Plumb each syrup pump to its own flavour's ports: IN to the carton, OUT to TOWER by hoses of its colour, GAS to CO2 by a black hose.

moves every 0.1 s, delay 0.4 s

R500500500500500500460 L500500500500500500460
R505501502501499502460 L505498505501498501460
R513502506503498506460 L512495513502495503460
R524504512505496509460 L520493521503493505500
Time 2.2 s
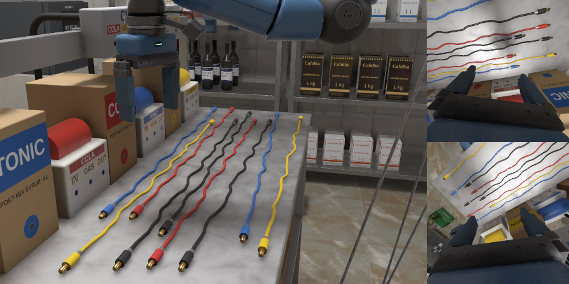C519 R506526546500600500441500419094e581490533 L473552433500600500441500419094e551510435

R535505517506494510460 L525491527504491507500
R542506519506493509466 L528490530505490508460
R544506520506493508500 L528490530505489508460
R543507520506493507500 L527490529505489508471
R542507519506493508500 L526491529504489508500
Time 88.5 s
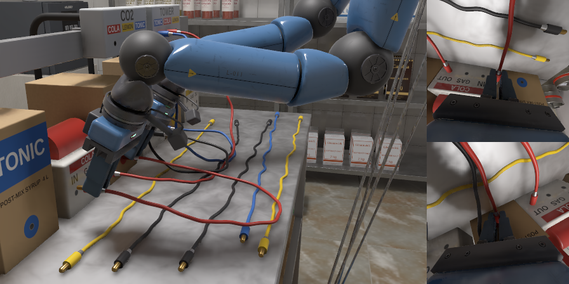C519 R456584468451585482474466410012e556514507 L453577411459590511475500403012e556528419

hold
R501499499500500500510 L500505509
R501499499500500500509 L499511518
L498513521
L497512519
L494508514
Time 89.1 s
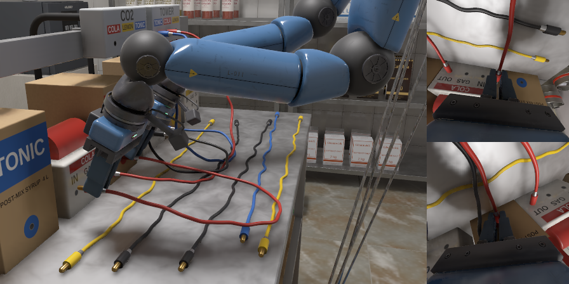C519 R456584468451585482474466410012e557514507 L453577411458590511475500403012e556528419

L492505509
L490504505
L489503503
L489500503
L489498503500500502500
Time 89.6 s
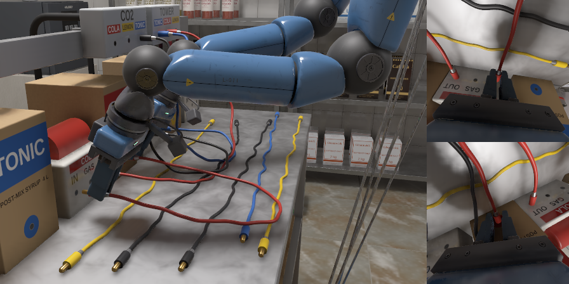C519 R456584468451585482474466410021e557514507 L451584420458590511475500403012e554528421

L491497502
hold
hold
R499501501
hold
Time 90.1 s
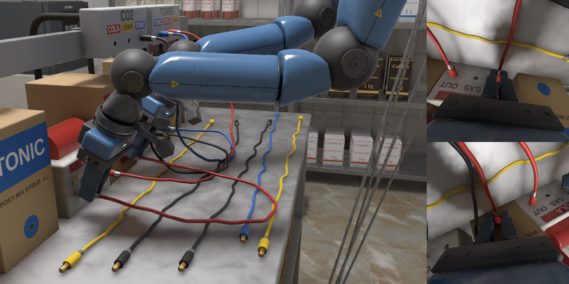C519 R456584468451585482474466410021e557514507 L446585422459591511474500403012e550526421

R498501501
R497501502
hold
R499501501
hold
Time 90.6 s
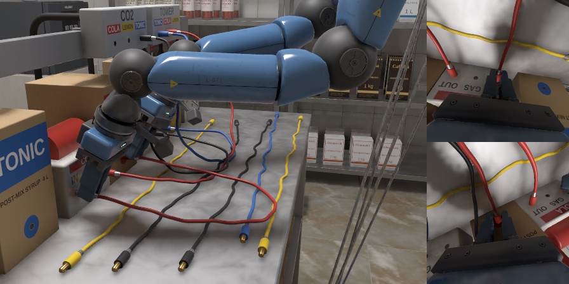C519 R456584468451585482474466410021e557514507 L446585422459591511474500403012e550526421

hold
L489497502501500503500
L485496504501500504500
L482496504
L479495504501500505500
L480495504
L480495504501500506500
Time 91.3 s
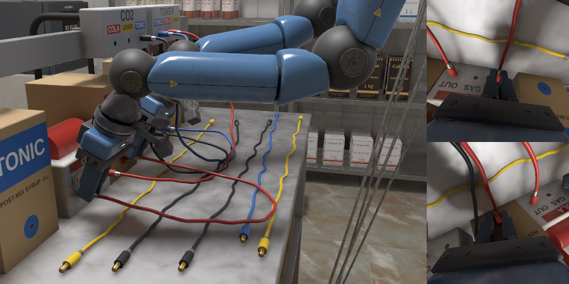C519 R456584468450585482474466410021e556514507 L446585422459591511474500403012e549526421

L480495504
L480495504
hold
hold
L488497502500500505500
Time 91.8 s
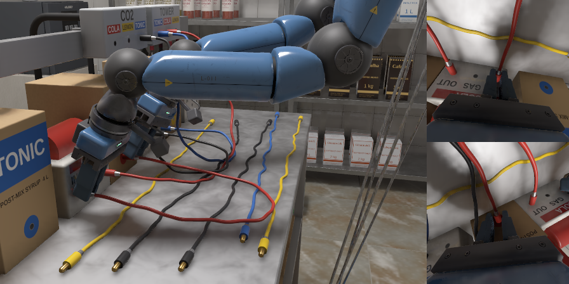C519 R457584468450585482474466410021e556514507 L445585423459591511475501403012e547525421

L495498501500500503500
L499499500500500501500
L502500500500500500500
hold
L501499501
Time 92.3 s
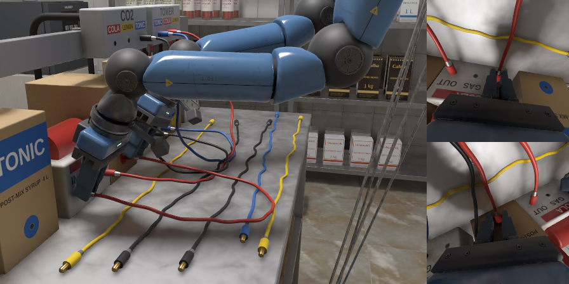C519 R456584468451585482474466410021e556514508 L445585423459591511475500403012e548526421

L500499501
hold
hold
L501499500500501500510
L501499500500501500509
L502499500500500500500
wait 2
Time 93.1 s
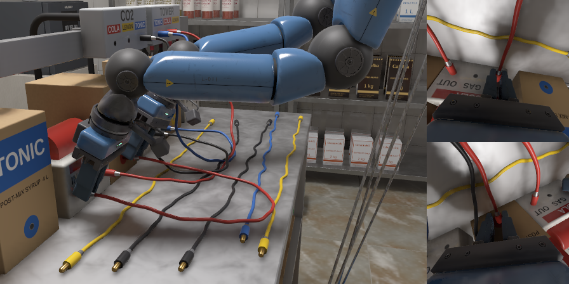C519 R456585468451585482474466410021e556514508 L445585423459590511474500403012e548526421

hold
hold
hold
hold
L499500500
hold
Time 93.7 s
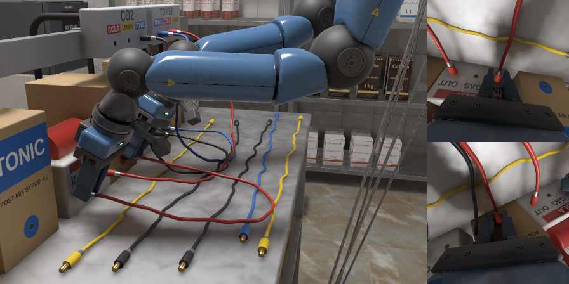C519 R456585468451585482474466410021e556514508 L445585422459591511475500403021e549526421

L499500500
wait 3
R505491502 L503495500
R511481504 L507488498
R515469503 L511484496500498500500
R515456501 L512483494500495500500
R514449499 L509486492500492500500
R511447497 L506492491500489500500
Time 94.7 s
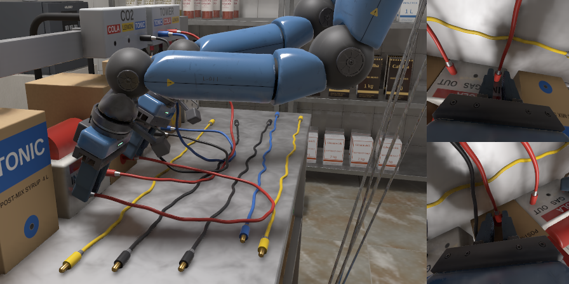C519 R457582469451585482474466410021e560517509 L446583422459591511475500403021e550526421

R510447497 L504495490500488500500
R511448497501502499500 L504496490500488500500
R515449497501505499500 L505496490500487500500
R520449498502508499500 L505495490500487500500
R527452499503512499500 L505494491500488500500
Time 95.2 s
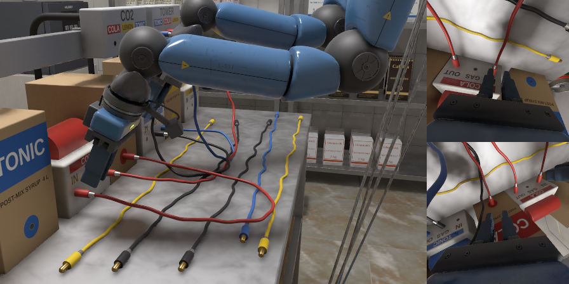C519 R465556469450585482474466410021e566520510 L451576418458590505489500401021e555528421

R530457501503515499500 L505495491500488500500
R530465509502517500500 L505496490500488500500
R527472520500518503500 L505496490500488500500
R524480534500518504500 L505495491500487500500
R521488546500518504500 L505495491500488500500
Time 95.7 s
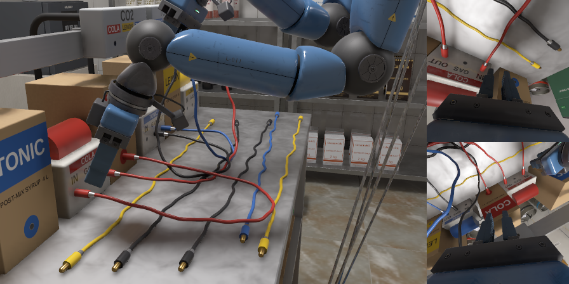C519 R476529468449586492460469414021e566519505 L453574413458590495513500401021e557528421

R517494552499517504500 L505496491500488500500
R515498554499515504500 L505496491500487499500
R514500555500515504500 L505496491500488499500
R514500556501515504500 L504496490500488500500
R514500556501515504500 L505496490500488500500
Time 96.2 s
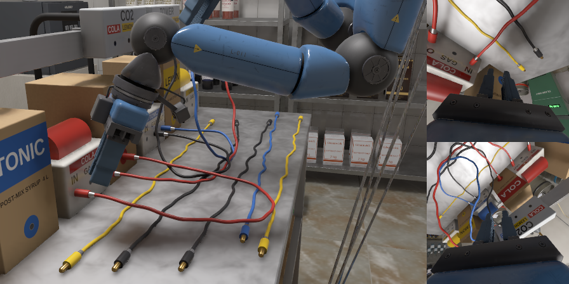C519 R489517485444583510436465431021e574523510 L456571407460590485536501407021e559529421

R515500555501515503500 L505495491499488500500
R515500555502515502500 L506496491499487500500
R515500556502515501500 L505497491500487500500
R516500556502516500500 L505497490500488500500
R516501555502516498500 L505497490500488500500
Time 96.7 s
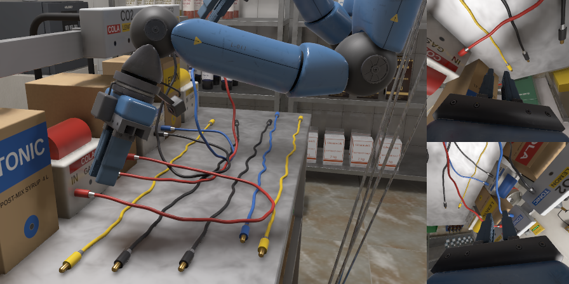C519 R497516516443578525422459452021e584528520 L459569402465591476557500418021e558529421

R516507553502516496500 L505497491500488500500
R517517550501517495500 L505497491500488500500
R515531540499517494500 L506497491500488500500
R513543528497516493500 L506498491500488500500
R511550515496514491500 L505499491500487500500
